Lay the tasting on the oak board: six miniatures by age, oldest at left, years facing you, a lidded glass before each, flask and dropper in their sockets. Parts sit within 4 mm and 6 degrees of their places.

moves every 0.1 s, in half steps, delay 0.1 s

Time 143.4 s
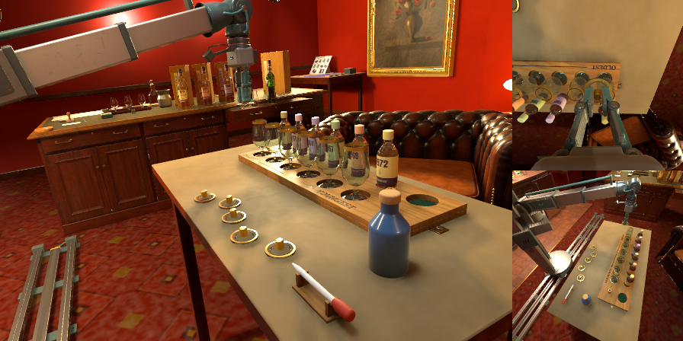C518 R495527503500600499453500588013e477475490

R533548544
R516540521
R505522507
hold
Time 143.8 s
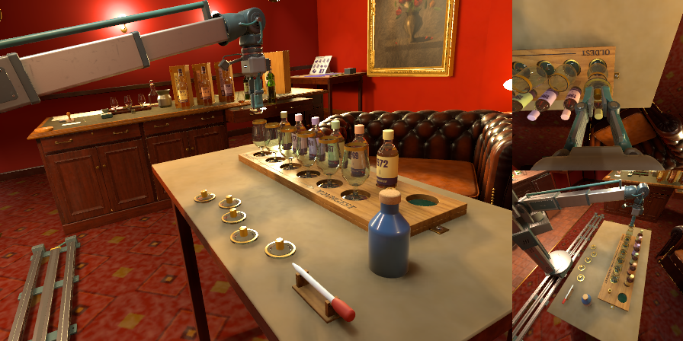C518 R501534510500600500456500590013e481481496

hold
R500502500
hold
R500502500
R500510500
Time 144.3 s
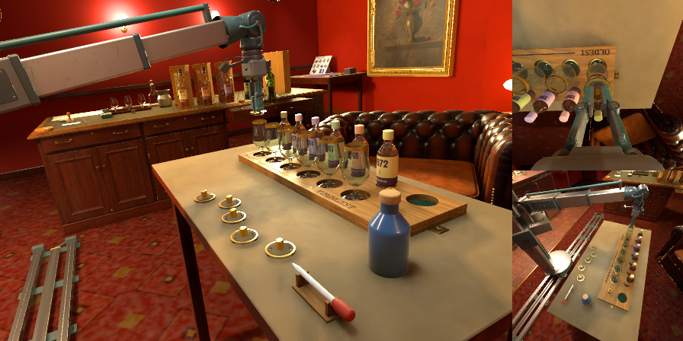C518 R501535510500600500456500590013e481482496

R500520497
R500526497
R500522497
R500516500
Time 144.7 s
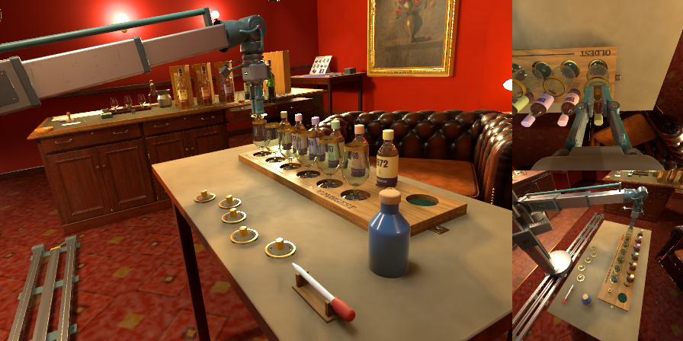C518 R501538510500600500456500590013e481485495

R500514500
R500512500
R500510500
R500506500
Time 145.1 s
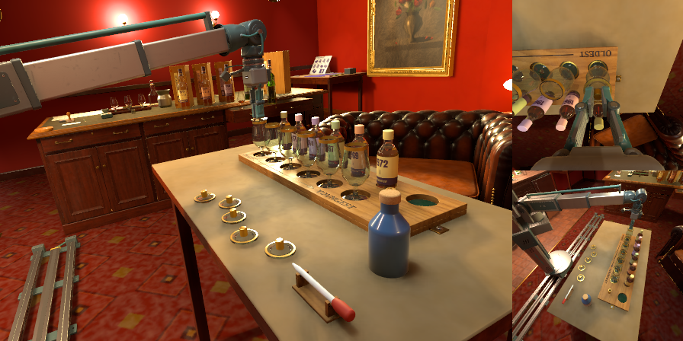C518 R501541510500600500456500590013e481487495

hold
hold
hold
R500502500500500500519
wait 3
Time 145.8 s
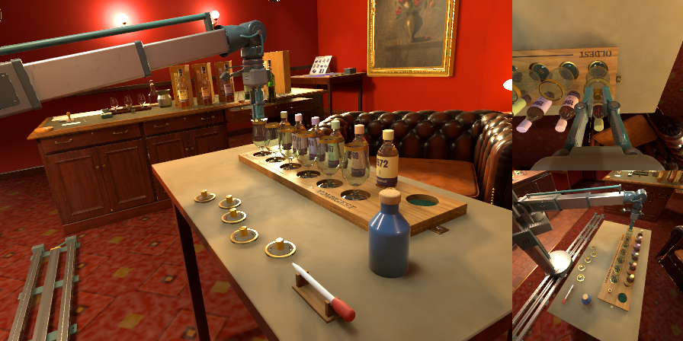C518 R501541510500600500456500590022e481487495

hold
hold
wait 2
R498482499
R495464490500500500512
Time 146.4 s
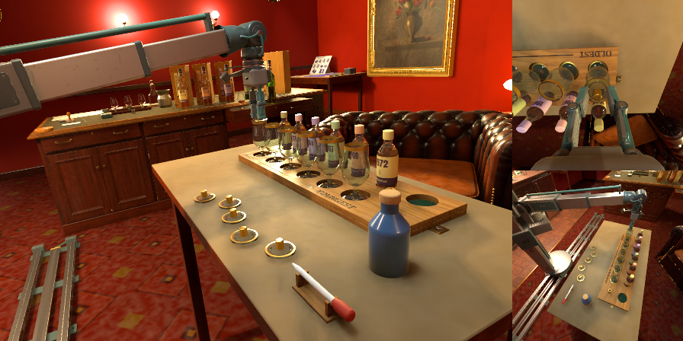C518 R501541510500600500456500590032e481487495

R485444469
R473440443
R459456412
R451480395
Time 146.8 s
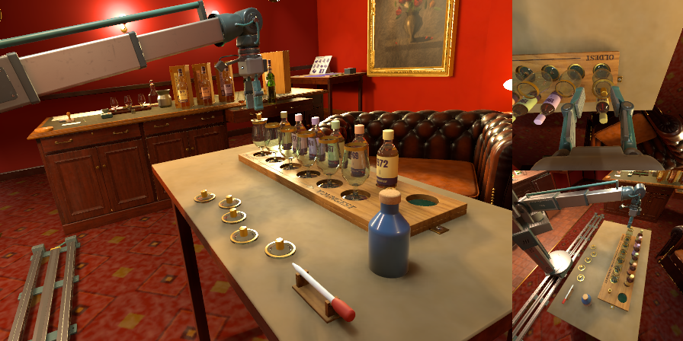C518 R497531502500600500456500590044e477479487

R444508384
R443528385
R444544387
R444554389
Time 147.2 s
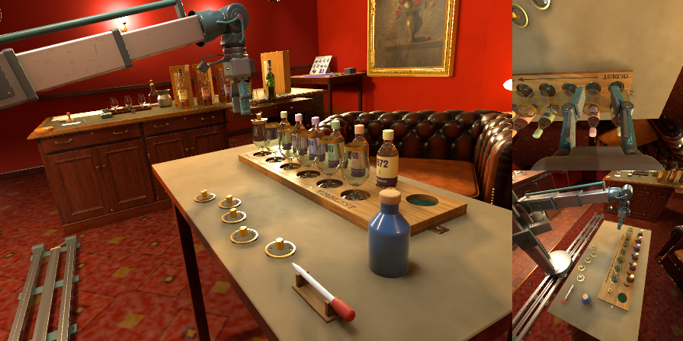C518 R487534482500600500456500590044e466482468

R446560391
R446564394
R446568396
R448570398
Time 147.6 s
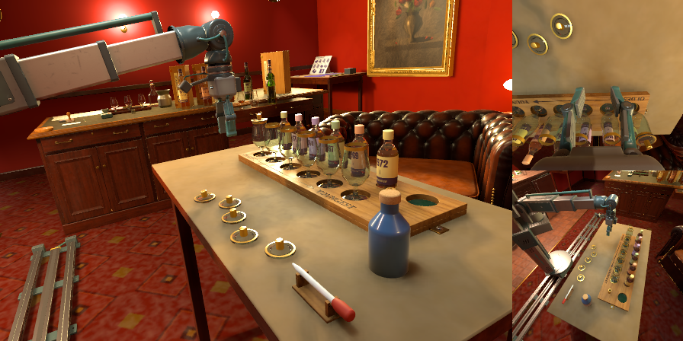C518 R478546463500600500456500590044e456492450

R448570398
R449568399
R453562407
R460554421
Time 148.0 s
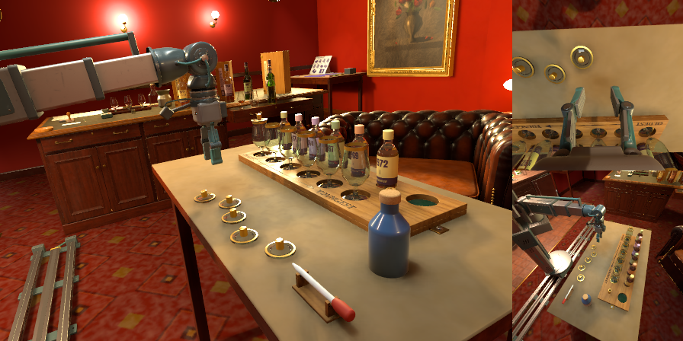C518 R469558445500600500456500590044e446503434

R470538443
R481526463
R490512481
hold
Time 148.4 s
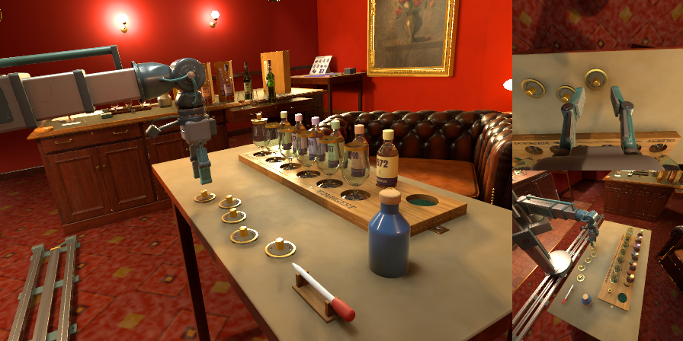C518 R465563437500600500456500590044e442507427

hold
hold
R502512501
R502526501
R500538500
